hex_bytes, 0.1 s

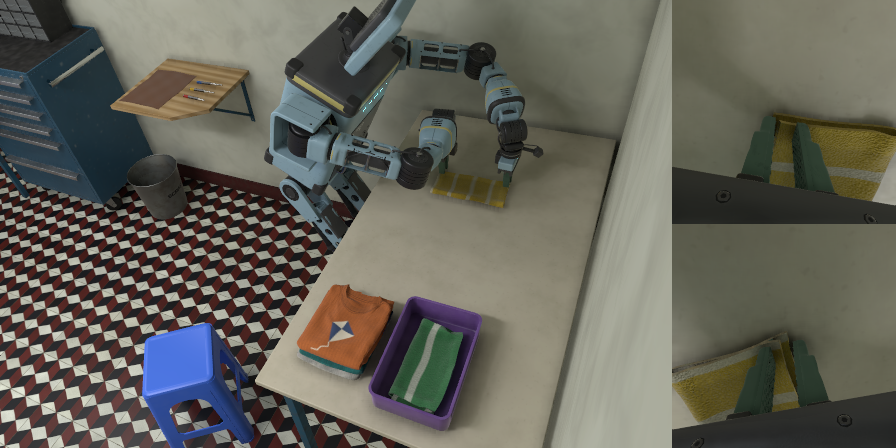R 209 1313 1541, 0 100 0, 48 0 87, 19. L 409 1312 1437, 0 100 1, -47 1 -88, 18. Base. Camera 2118, -10 70 70, 99 13 0

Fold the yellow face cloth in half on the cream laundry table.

8048338077D47F7802D4E7FB7D37F883180C800D6F800800800
